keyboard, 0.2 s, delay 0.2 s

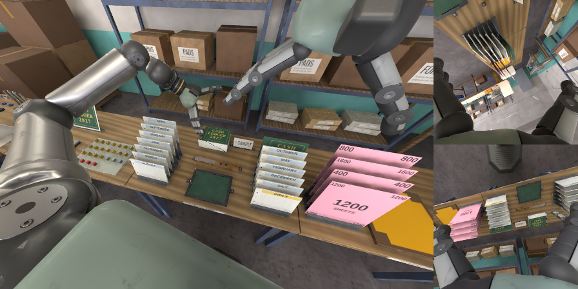R 122 132 175, 0 100 0, -91 0 41, 126, tips 0 -102 125, 23 102 129, 0 102 129, -23 102 129. L -16 357 497, 74 67 1, 42 -47 78, 126, tips 0 102 125, 23 -100 130, 0 -100 130, -23 -100 130. Base. Camera 818, 0 75 66, 100 0 0

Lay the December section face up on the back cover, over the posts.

L> d36 f3 s3 k2 q1 j1
